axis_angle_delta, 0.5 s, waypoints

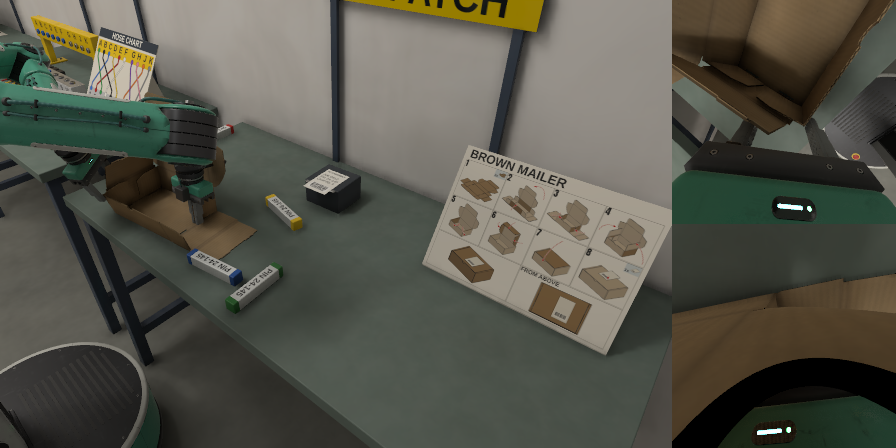R 527 -167 15, -7 -1 -100, 15 -99 0, 3. L 400 58 82, 35 7 -94, -83 -43 -34, 66. Base. Camera 34 -1159 758, 58 56 -59, 68 -73 -1

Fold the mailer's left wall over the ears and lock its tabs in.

right position: -0.1 0.0 -1.1; rotation: -0.13 0.93 0.35 0.7; gripper: 0.4
left position: 1.5 -1.8 0.2; rotation: 0.84 -0.54 -0.02 10.6; gripper: 6.5
base: 0.0 0.0 0.0
